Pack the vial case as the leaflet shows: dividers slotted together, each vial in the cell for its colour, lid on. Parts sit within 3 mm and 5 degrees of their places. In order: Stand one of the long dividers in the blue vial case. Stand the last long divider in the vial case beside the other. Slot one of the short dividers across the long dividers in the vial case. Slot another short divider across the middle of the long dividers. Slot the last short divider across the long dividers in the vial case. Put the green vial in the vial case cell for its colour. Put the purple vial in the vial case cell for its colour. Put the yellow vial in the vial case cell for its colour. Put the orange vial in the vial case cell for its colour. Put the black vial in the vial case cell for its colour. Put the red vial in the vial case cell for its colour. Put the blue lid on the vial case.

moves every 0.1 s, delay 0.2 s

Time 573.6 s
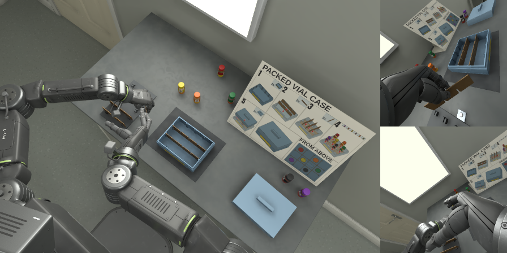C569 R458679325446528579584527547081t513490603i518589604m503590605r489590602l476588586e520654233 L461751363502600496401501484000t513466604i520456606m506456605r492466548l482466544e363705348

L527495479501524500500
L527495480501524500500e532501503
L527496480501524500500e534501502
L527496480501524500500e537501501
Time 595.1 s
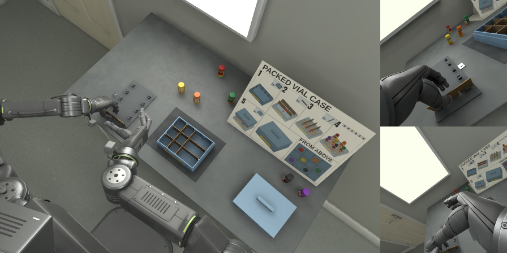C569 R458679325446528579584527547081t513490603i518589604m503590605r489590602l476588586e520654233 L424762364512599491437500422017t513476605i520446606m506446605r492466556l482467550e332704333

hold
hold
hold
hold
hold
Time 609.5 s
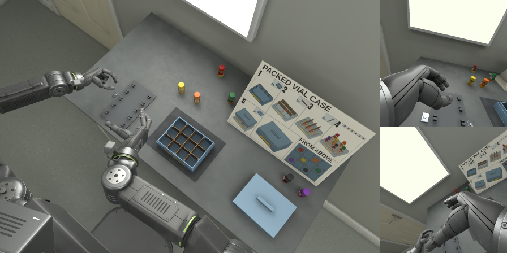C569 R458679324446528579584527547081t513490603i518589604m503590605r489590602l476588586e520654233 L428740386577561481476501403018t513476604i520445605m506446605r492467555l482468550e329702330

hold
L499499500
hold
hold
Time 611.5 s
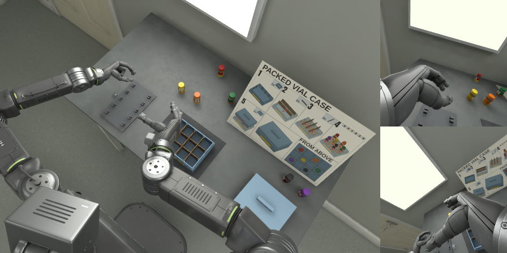C569 R483680330446528580584528547081t513490603i518589604m503590605r489590602l476588586e541654238 L449739395581558488485500401018t513476604i520445605m506446605r492467555l482468550e347701333

B520484500
B508494500
hold
hold
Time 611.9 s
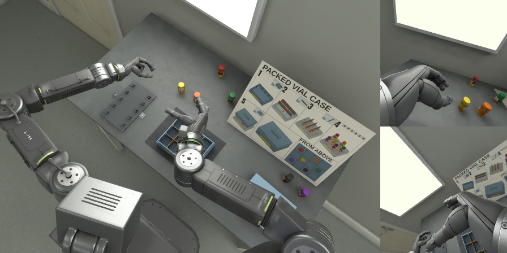C569 R498680334446528579584528547081t513490603i518589604m503590605r489590602l476588586e557654242 L464739398581558488485500401018t513476604i520445605m506446605r492467555l482468550e364701336

hold
L504500500500500500500
hold
hold
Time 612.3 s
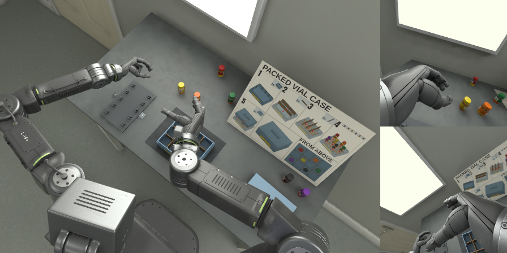C569 R495679334446528579584527547081t513490603i518589604m503590605r489590602l476588586e557654243 L462739398581557488485500401018t513476604i520445605m506446605r492467555l482468550e364701337

hold
hold
hold
hold
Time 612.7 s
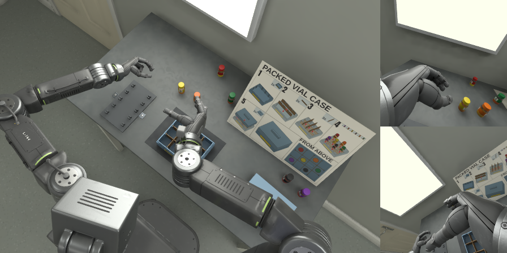C569 R496679334446528580584527547081t513490603i518589604m503590605r489590602l476588586e558654242 L463739398581557488485500401018t513476604i520445605m506446605r492467555l482468550e364701337

hold
hold
hold
Lt499503501i499495502m499503498
Lt499514502i498484502m498513488
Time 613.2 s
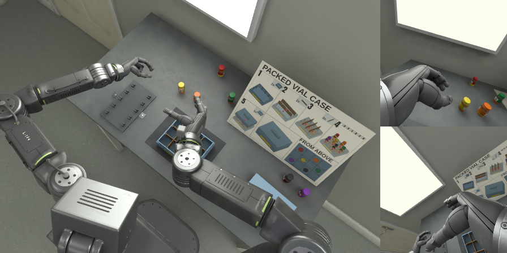C569 R496679334446528580584527547081t513490603i518589604m503590605r489590602l476588586e558654242 L463739398581557488485500401018t513476604i520445605m506446605r492467555l482468550e364701337

Lt499525501i496474501m499519472
Lt500529498i494472497m500515467
Lt501522497m501505474
Li496491497m501500486
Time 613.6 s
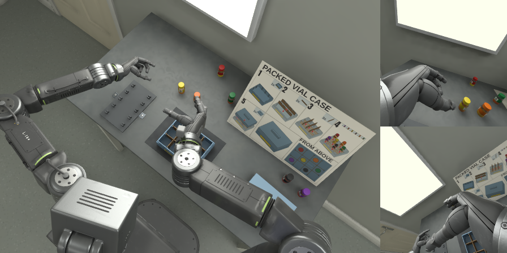C569 R496679334446528580584527547081t513490603i518589604m503590605r489590602l476588586e558654242 L463739398581557488485500401038t512494606i518424607m504462585r492467555l482468550e364701337

hold
Lm500499496
hold
Ri499500500m500494500r500499500
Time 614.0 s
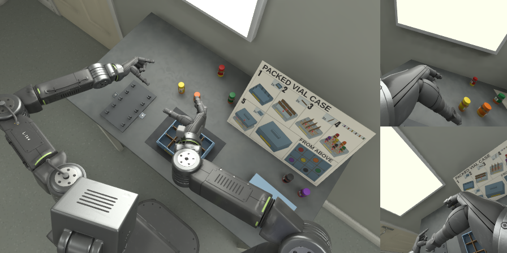C569 R496679334446528580584527547081t513490603i518589604m503590605r489590602l476588586e558654242 L463739398581557488485500401061t513510603i513411604m505464563r492467555l482468550e364701337

Ri497500500m500472495r500483501l501493503
Ri496500500m501453477r501456489l503469505
Ri496500500m502457463r502447464l506449489
Rm502476467r502464455l505454464
Rm501493481r501487468l505477460
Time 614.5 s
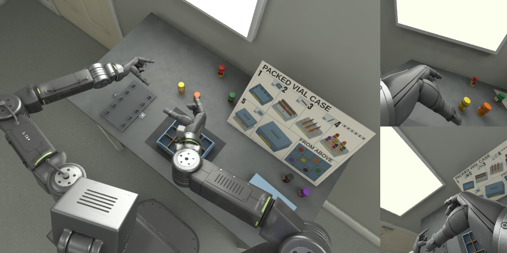C569 R496679334446528580584527547068t513490603i514589604m503551592r490558598l478568591e558654242 L463739398581557488485500401061t513510603i513411604m505463563r492467555l482468550e364701337

Rm500498493l501497475
Rm500499495l500500494
R501500498t500502501i500497501r500500496l500500498 L502499498t500498501i500503501
R507504494500500499500t500508501i500492501 L510501498500502500500t500492501i500508501
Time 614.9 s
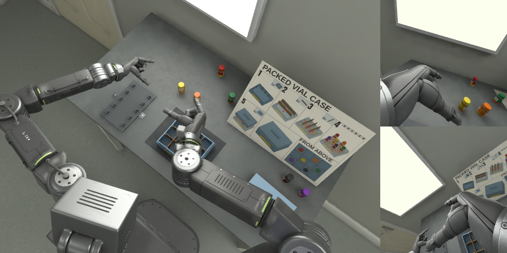C569 R496679334446528580584527547060t513489603i513588604m505537565r491533559l482533552e558654242 L463739398581557488485500401061t513510603i513411604m505463563r492467555l482468550e364701337

R516509490499500498500t500511501i500488501 L521503499500505500500t500489501i500511501
R527516484499501497500t500512501i500490500 L536507499500508500500t500488501i500511501
R537522479498501497500 L549509499500510500500i500513500
R545527475498501496500i500494499e526523462 L560511499500513500500i500513500
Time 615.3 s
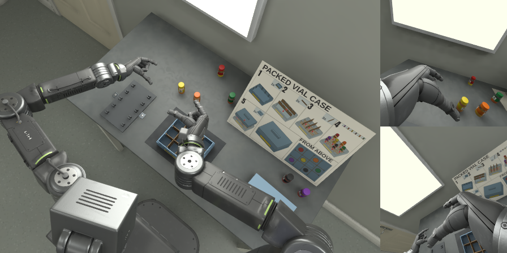C569 R499681332447529579584527547047t513497604i513577607m505536562r491533555l482533550e559655241 L467740398581557485482500402048t513503604i513421605m505463563r492467555l482468550e366702338

R550531472497501495500t500503498i500490499e525526455 L567512499500514500500t500497498i500511500
R552532470497501494500t500507499i500491500e523529450 L570513498501515500500t500493499i500505500
R553533470496501494500t500510500e521533447 L571514498501515500500t500491500i500503500
R553533470496501494500t500502500i500497500e517536445 L571514499501515500500t500499500i500503500
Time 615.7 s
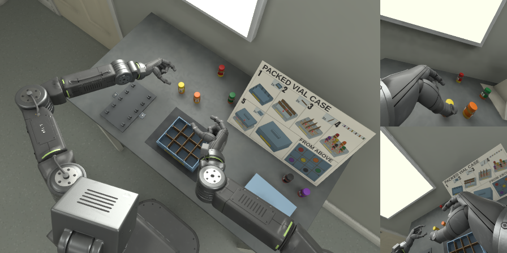C569 R514690324449534579586523545034t513505605i513567605m505536562r491533555l482533550e567662229 L486744398577557473467500405033t513495605i513435605m505463563r492467555l482468550e379706348

R553534470497501495500t500505500i501492499m500500498r500501499l500500499e512538444 L572514499500515500500t500496500i501508499m500500499r499500499l500500499
R553534470497501494500t500502500i499500500m500501500r500501500l500501500e507538443 L570515498500515500500i499500500m501500500r499500500l501500500
R553534469497501494500t499500500i500501500e501538443 L567514497500514500500t500495500i500498500m500500501
R553533469497502494500t499502500i499504500m500500501r500500501 L559515495500513500500m500500501l500500501
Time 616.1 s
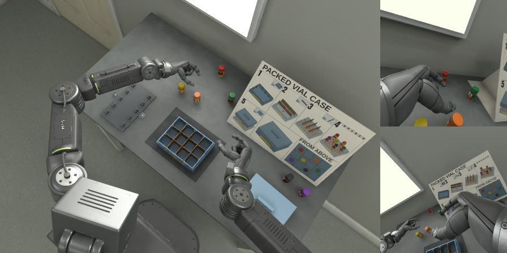C569 R532702315452540578588520543024t513512605i513560605m505536561r491534555l482533550e573674211 L510749397571558460451500413025t513489605i513440605m505463562r492467555l482468549e400714355

R553533470497502494500t500502500 L550514493500510499500
R552533470496502494500l500499500 L537513491500506500500
R552534470496501494500 L526511490501503500500
R552533471497501494500 L514507493
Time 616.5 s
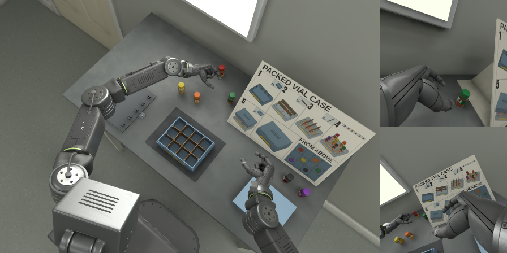C569 R550713305456545578590515541024t513514605i513564605m505537562r491534556l482533550e573686192 L529753395565557450439500421023t513485605i513437605m505463563r491467555l482468550e423722356

R552533471497501494500 L506503496
R552533471497502494500
R553533470497502494500
R553533470497502494500
